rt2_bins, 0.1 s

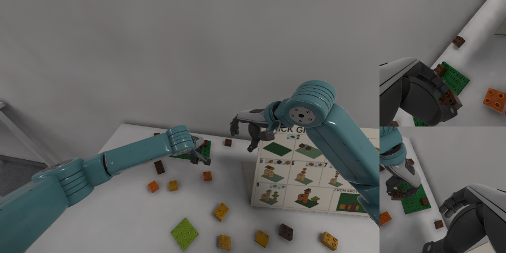R 488 -153 219, 0 1 -100, 90 44 1, 62, tips 15 8 124, 21 85 126, 4 85 125. L 525 -9 71, -1 0 -100, -94 35 1, 25, tips 15 -26 124, 21 -66 126, 4 -66 125. Base. Head 2 42. Camera 151 3 573, 74 3 -67, 4 -100 0

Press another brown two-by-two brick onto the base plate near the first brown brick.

0 128 128 128 128 128 128 92 128 128 128 128 128 128 128 128 128 144 130 127 128 128 135 227 128 128 128 128 128 128 128 128 128 128 128 128 128 128
